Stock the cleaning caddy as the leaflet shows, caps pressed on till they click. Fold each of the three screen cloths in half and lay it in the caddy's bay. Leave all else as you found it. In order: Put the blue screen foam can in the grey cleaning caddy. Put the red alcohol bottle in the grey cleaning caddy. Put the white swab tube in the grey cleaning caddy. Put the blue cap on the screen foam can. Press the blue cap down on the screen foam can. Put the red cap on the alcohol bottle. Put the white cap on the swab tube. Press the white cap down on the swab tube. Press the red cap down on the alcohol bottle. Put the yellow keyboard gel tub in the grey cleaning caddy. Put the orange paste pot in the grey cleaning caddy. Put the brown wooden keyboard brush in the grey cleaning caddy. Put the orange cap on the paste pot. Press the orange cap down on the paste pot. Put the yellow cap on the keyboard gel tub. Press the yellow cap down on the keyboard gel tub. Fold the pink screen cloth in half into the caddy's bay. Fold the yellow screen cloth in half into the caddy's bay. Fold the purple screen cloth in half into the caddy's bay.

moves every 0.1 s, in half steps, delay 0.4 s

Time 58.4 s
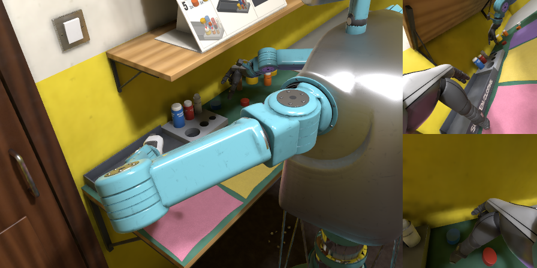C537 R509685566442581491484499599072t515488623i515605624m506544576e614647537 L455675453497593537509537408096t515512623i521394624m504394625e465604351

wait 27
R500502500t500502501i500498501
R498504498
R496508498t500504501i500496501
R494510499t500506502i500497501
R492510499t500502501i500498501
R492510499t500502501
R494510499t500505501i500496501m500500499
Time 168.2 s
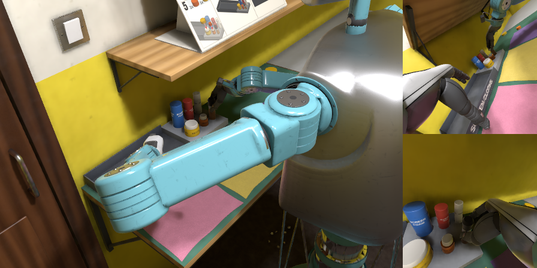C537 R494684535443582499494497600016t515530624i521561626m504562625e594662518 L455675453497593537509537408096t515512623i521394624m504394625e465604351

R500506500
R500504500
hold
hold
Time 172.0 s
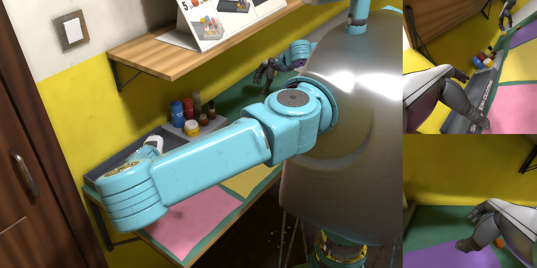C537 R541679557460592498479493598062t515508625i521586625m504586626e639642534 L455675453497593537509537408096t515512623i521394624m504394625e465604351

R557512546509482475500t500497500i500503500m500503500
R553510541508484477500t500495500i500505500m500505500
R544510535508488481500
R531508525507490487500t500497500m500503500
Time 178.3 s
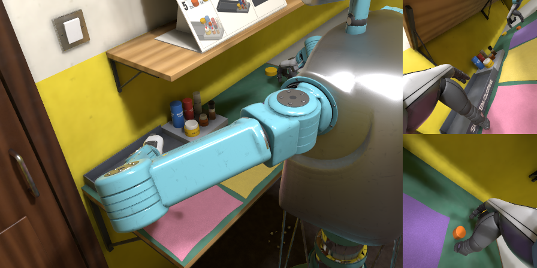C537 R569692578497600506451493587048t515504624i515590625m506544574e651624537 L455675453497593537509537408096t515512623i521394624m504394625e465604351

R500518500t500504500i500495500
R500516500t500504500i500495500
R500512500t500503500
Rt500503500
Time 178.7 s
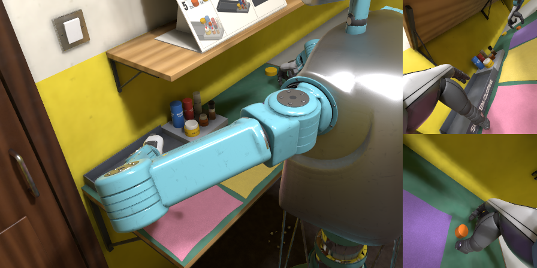C537 R569695578497600506451493587040t515509624i515584625m506544574e650626537 L455675453497593537509537408096t515512623i521394624m504394625e465604351

R500504500t500501500i500498500
Rt500506499i500493499m500500498
Rt500501500i500499500m500500501
Rt500501500i500502500m500500501
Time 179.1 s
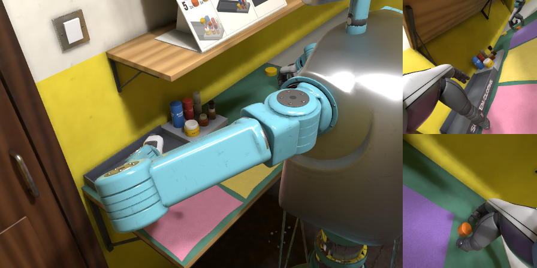C537 R569699578496600506451493587033t515513624i515578625m506544574e650628536 L455675453497593537509537408096t515512623i521394624m504394625e465604351

hold
Rt500504500i500496500
Rt500505500i500495500
hold
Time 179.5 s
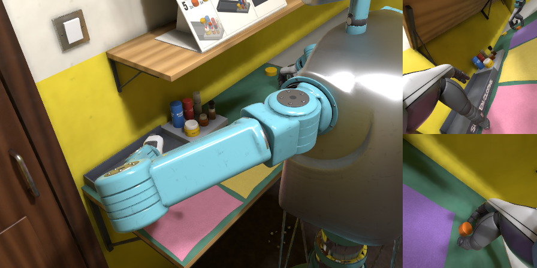C537 R569699578497600506451493587026t515517624i515573625m506544573e650629536 L455675453497593537509537408096t515512623i521394624m504394625e465604351

Rt500504500i500496500
Rt500504500i500496500
Ri500496500
Rt500504500i500495500
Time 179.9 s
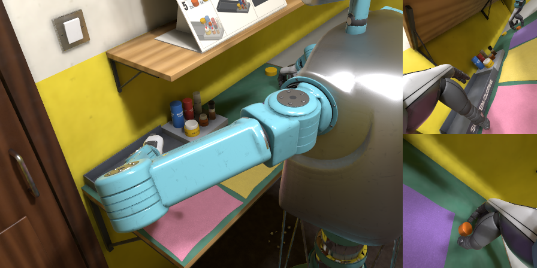C537 R569699578496600506451493587025t515519624i515574625m506544575e650629536 L455675453497593537509537408096t515512623i521394624m504394625e465604351

Rt500504500
Rt500504500i500495500
Rt500502499i500497499m500500499
Rt500506498i501493498m500500497
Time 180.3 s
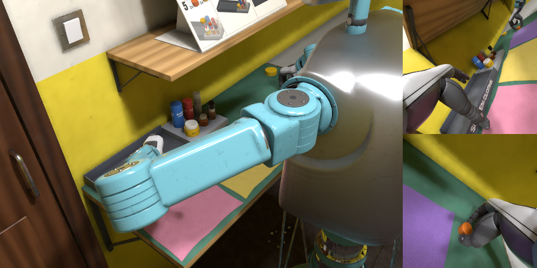C537 R569699578496600506451493587018t516523624i516569625m506544575e650629536 L455675453497593537509537408096t515512623i521394624m504394625e465604351

Rt500510498i501490497
Rm500500497
Rt501510498m500500497
Rt501510498m500500497
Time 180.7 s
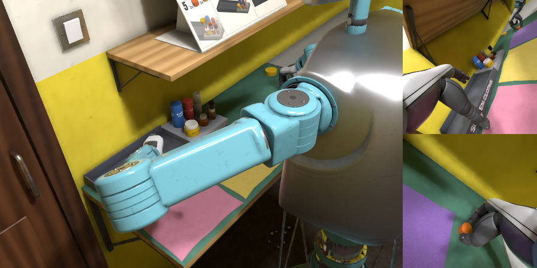C537 R569699578496600506451493587016t516525625i515567626m506544574e650629536 L455675453497593537509537408096t515512623i521394624m504394625e465604351

Rm500500497
Rm500500497
R500498500
R500494500m500500497
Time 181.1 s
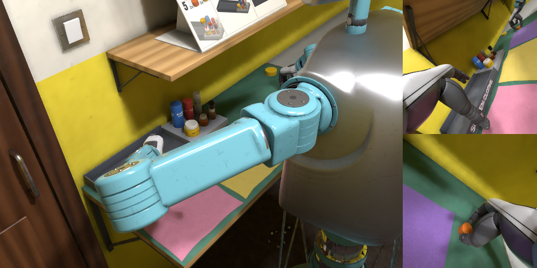C537 R569699578496600506451493587015t515525624i515566625m506544570e650629536 L455675453497593537509537408096t515512623i521394624m504394625e465604351

R500486498
R495476494m500500497
R489470489
R473466475
R462466462m500501499
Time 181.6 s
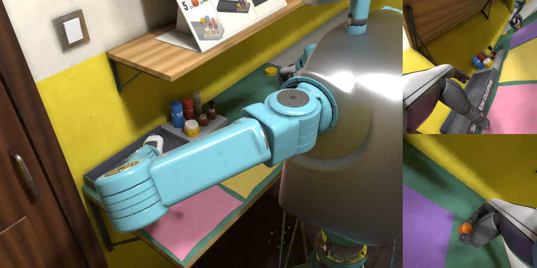C537 R569699578496600506451493587015t515526624i515566625m506544567e650628536 L455675453497593537509537408096t515512623i521394624m504394625e465604351

R448472447
R437478438
R432482433
R430482431e437554497
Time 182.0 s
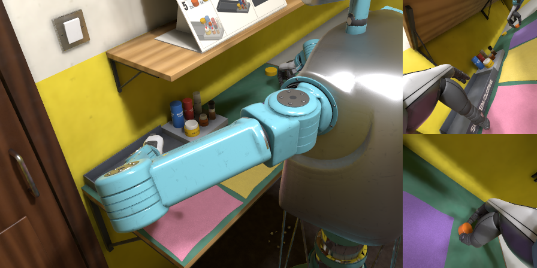C537 R566693575496600506451493587015t515526624i515566625m506544564e649627537 L455675453497593537509537408096t515512623i521394624m504394625e465604351

R430482429e429550496
R430482429
R430482431
R430482431
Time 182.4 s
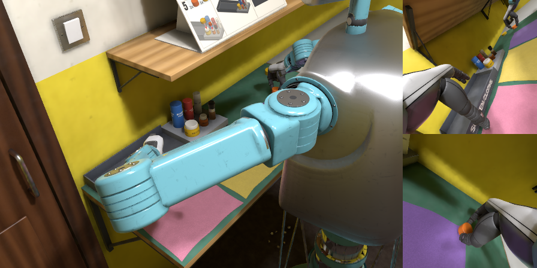C537 R554688563496600506451493587015t515526624i515566625m506545563e641637537 L455675453497593537509537408096t515512623i521394624m504394625e465604351

R430482431
R430486433
R431490437e409522478
R429492437e411514476
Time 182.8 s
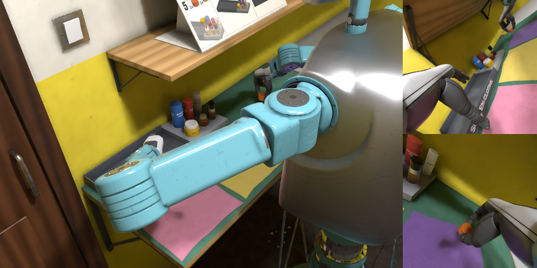C537 R539684549496600506451493587015t515526624i515566625m506545563e625647535 L455675453496593537509537408096t515512623i521394624m504394625e465604351

R429496441
R429498443
R430500447
R431500455
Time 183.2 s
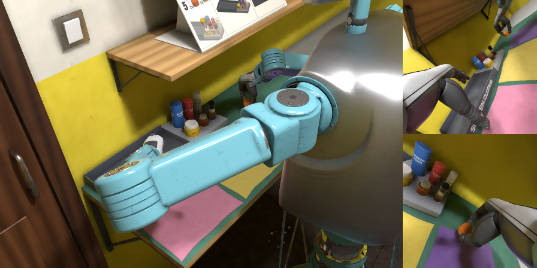C537 R524681535497600506451493587015t515526624i515566625m506545563e606654530 L455675453496593537509537408096t515512623i521394624m504394625e465604351

R434500471
R440500488
R444498506
R450500520e466478500
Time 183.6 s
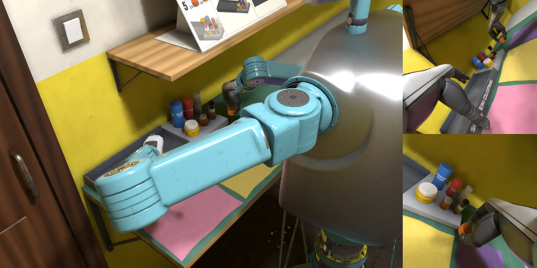C537 R509681523497600506451493587015t515526624i515566625m506545563e588656523 L455675453496593537509537408096t515512623i521394624m504394625e465604351

R454502525
R460502524
R470502519
R480502516
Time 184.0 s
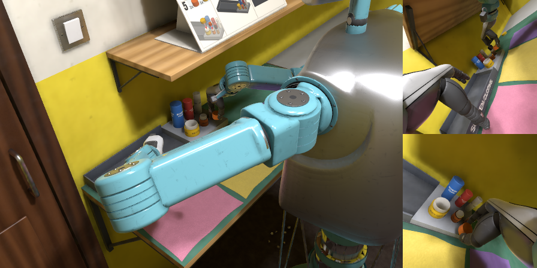C537 R496680520497600506451493587015t515526624i515566625m506545563e577654518 L455675453497593537509537408096t515512623i521394624m504394625e465604351

R487502511
R493500507
R496500502
hold
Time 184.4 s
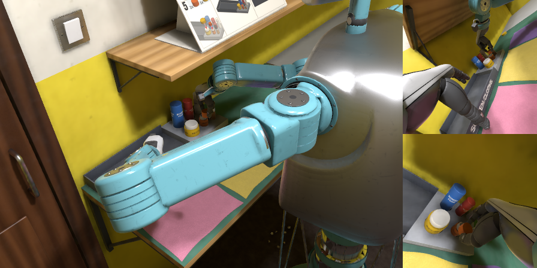C537 R488681525497600506451494587015t515526624i515566625m506545563e571650518 L455675453497593537509537408096t515512623i521394624m504394625e465604351

hold
hold
R500502500
hold
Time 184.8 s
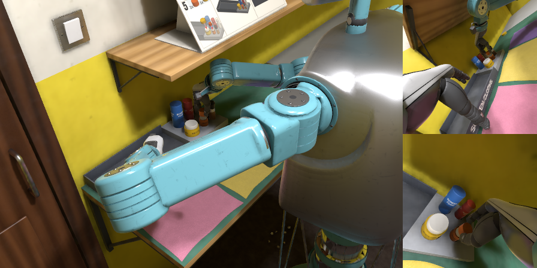C537 R486681526497600506451493587015t515526624i515566625m506545563e570649518 L455675453497593537509537408096t515512623i521394624m504394625e465604351

R498502500
R498502500
R498504500
R498508500
R498510500
R500510500
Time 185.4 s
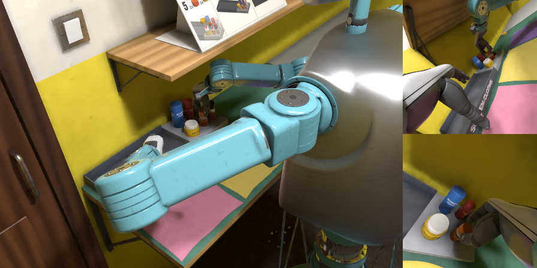C537 R486681526496600506451493587015t515526624i515566625m506545563e570649518 L455675453497593537509537408096t515512623i521394624m504394625e465604351

R500510500
R500510502
R500508500
hold
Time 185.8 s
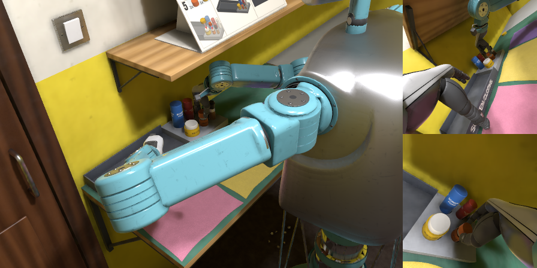C537 R485683526497600506451493587015t515526624i515566625m506545563e570650517 L455675453497593537509537408096t515512623i521394624m504394625e465604351

R500502500
hold
Rt502510498
hold
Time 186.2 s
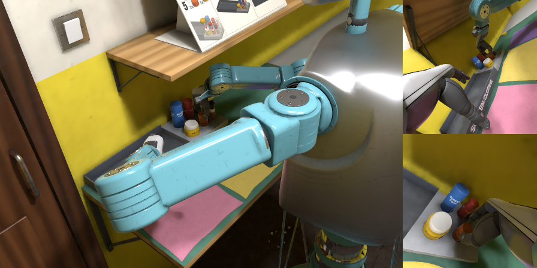C537 R485685526496600506451493587015t515526624i515566625m506545563e570650517 L455675453497593537509537408096t515512623i521394624m504394625e465604351

hold
Rt501505499i501496499
Rt499500500i500499500
Rt500499500i500501500
Rt500498500i500501500
Rt500498500i500502500
Rt500497500i500503500
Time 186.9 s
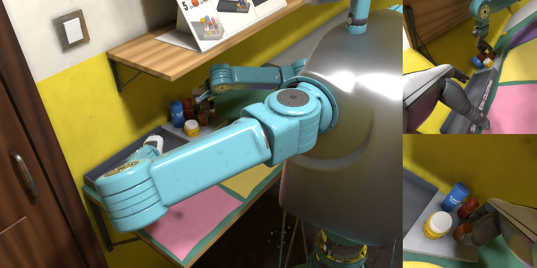C537 R485685526496600506451493587015t515526624i515567625m506545563e570650517 L455675453497593537509537408096t515512623i521394624m504394625e465604351

Rt500495500i500506500m500499504
Rt500496500m500499507
Rm500498508
Rm500500506
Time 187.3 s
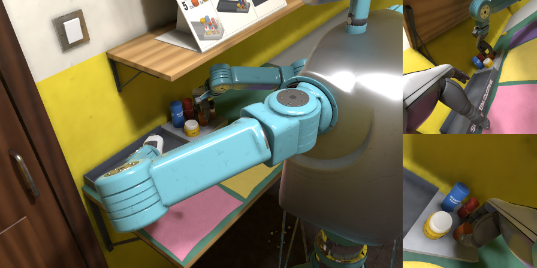C537 R485685526497600506451493587019t515523624i515569625m506545563e570650517 L455675453497593537509537408096t515512623i521394624m504394625e465604351

Ri500501500m500500504
Rm500501503
hold
hold
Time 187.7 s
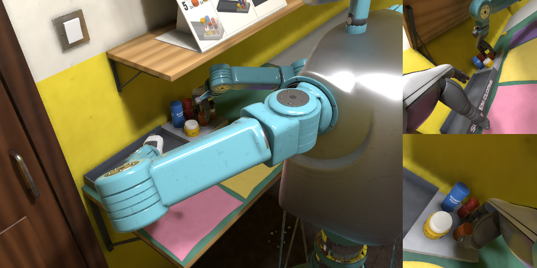C537 R485685526497600506451493587024t515519624i515574625m506543570e570650517 L455675453497593537509537408096t515512623i521394624m504394625e465604351

R500496500
R500490500
R500482500
R500478500
R500478500
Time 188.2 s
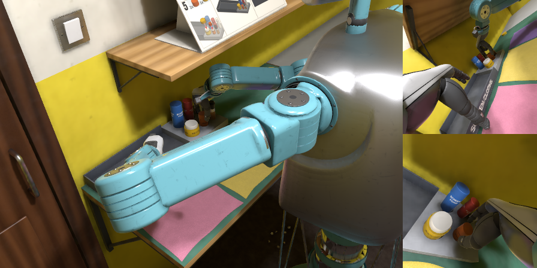C537 R485685526496600506451493587025t515519624i515575625m506544574e570650517 L455675453497593537509537408096t515512623i521394624m504394625e465604351

R500484500
hold
hold
hold
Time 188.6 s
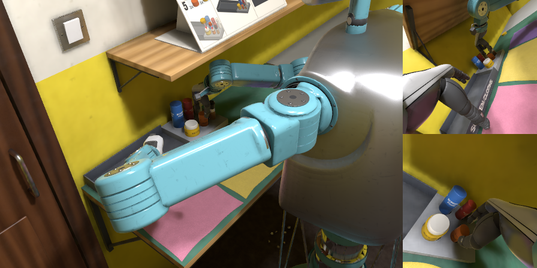C537 R485681526496600506451493587025t515519624i515575625m506544574e570650517 L455675453497593537509537408096t515512623i521394624m504394625e465604351

Rt500505500i500496500
hold
Rt500505500i500496500
Rt500504500i500496500
Rt500504500i500496500
